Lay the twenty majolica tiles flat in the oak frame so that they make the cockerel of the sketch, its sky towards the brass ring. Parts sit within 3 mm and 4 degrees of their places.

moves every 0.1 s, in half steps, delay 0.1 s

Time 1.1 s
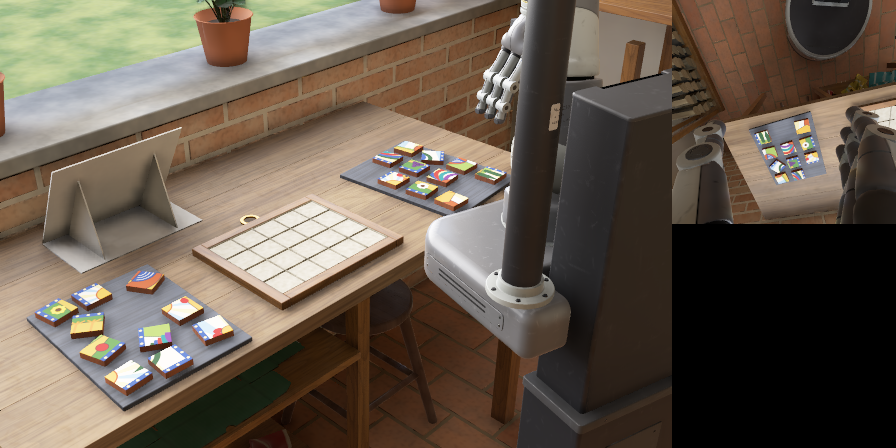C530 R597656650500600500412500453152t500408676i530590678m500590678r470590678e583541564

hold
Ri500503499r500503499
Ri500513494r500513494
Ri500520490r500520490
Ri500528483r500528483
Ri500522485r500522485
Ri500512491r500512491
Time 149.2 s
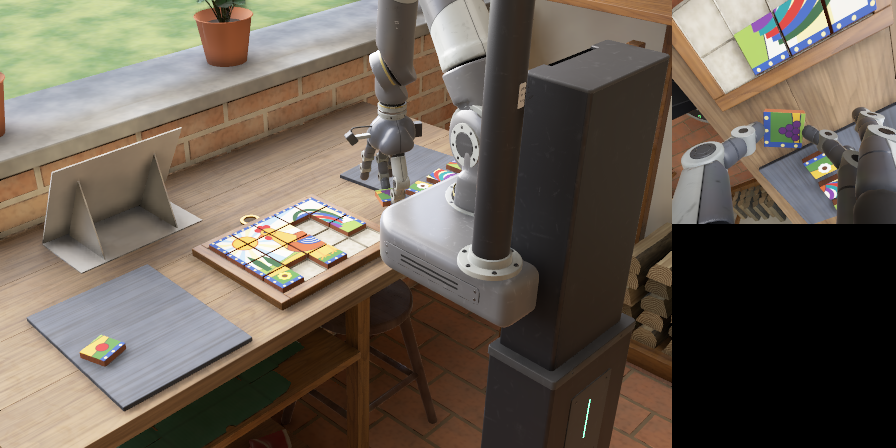C530 R528709653500600501469499595050t500462676i530597676m500535678r470595676e534555601

R472514410498456499500
R477516425498464499500
R483514444497472501500
R488512462497482501500
R494506479498492499500
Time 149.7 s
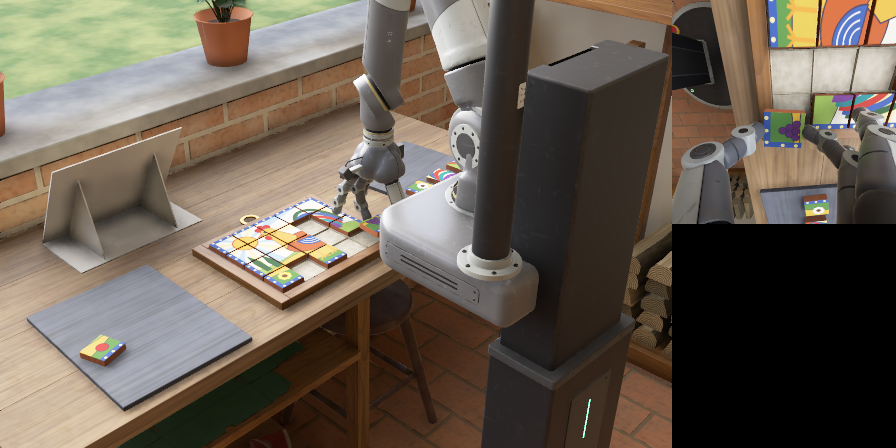C530 R521713629500600501434499575050t500462676i530597676m500535678r470595677e533552595

R497502490498496499500
hold
hold
hold
hold
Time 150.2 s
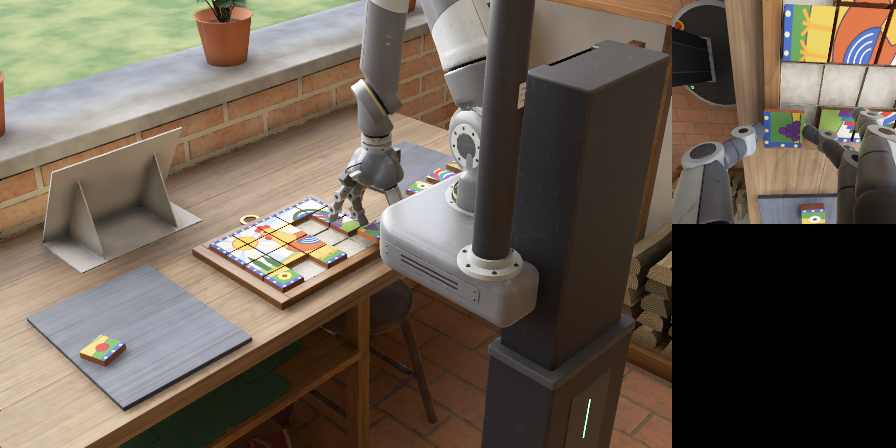C530 R520714626500600500430500572050t500462676i530597676m500535678r470595677e532552595

R500500500
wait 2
R500506500
R500512500502498501500
R500514500
R498512499t500506499m500491498
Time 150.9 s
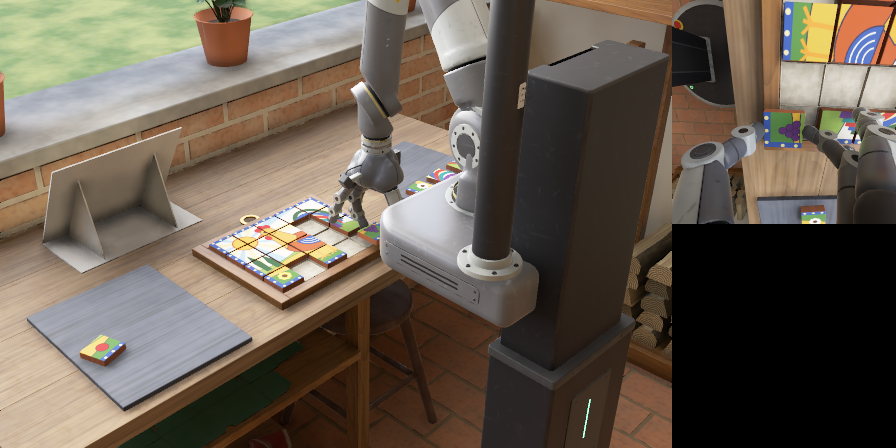C530 R520715627500600500430500571050t500462676i530597676m500535678r470595677e532553596

R498508499t500502500m500497500
R501506498499500502500t500499500m500501500
R501500498508500509500t500498500m500502500
R501494498516500516500t500497500m500503500
R496492505514500513500t500497500
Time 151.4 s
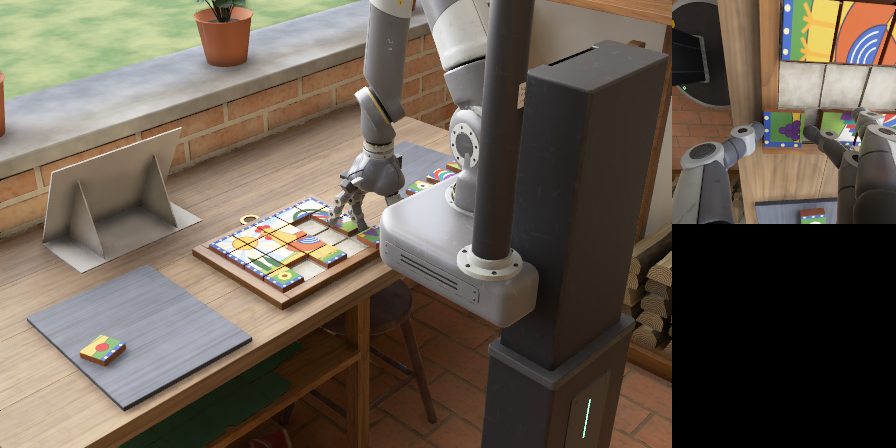C530 R520717626496600504430495571053t500460676i530597676m500537678r470595677e535553599

R489494513t500498500i500505497m500503500r500505497
R481498519i500512493r500512493
R479500518i500511494
R487500514r500508496
R493500508
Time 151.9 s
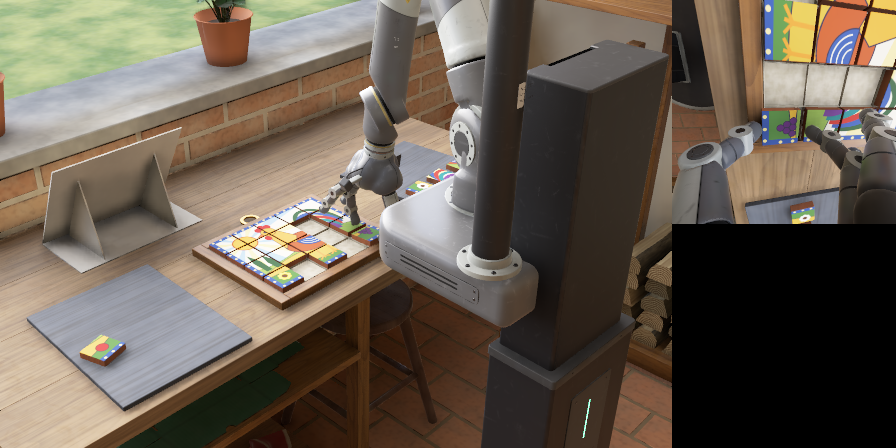C530 R516716630491599510431486571059t500458676i530606671m500540678r470604671e538552599

hold
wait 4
Rt500501500
hold
hold
R503490499
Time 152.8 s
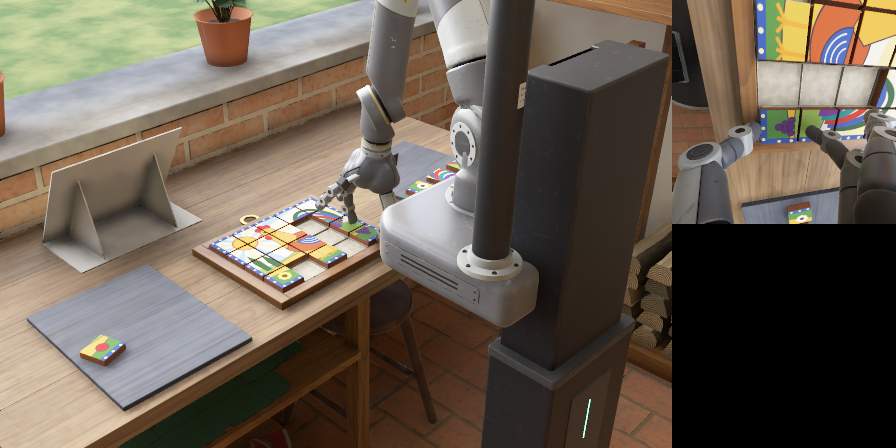C530 R516716631491599510431486571060t500457676i530609669m500540678r470607670e537553599

R503480497m500501500
R506474502497500497500t500499500i500503498r500504498
R510474514494498494500i500509493r500510493
R524480540491498490500i500512491r500513491
R541488565491496490500i500511491r500511491
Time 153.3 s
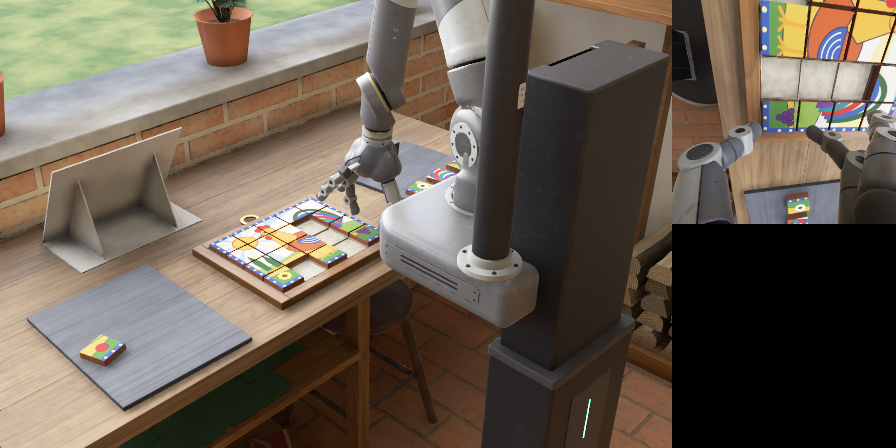C530 R518710633493600507430490570060t500457676i530614666m500541678r470614666e538550595

R559494588491496490500i500508494r500508493e508520539
R569498602492494491500e512528551
R571500609496494494500i500503498e525530555
R574500610499494497500r500502499e536532555
R575500608500494500500e539534552
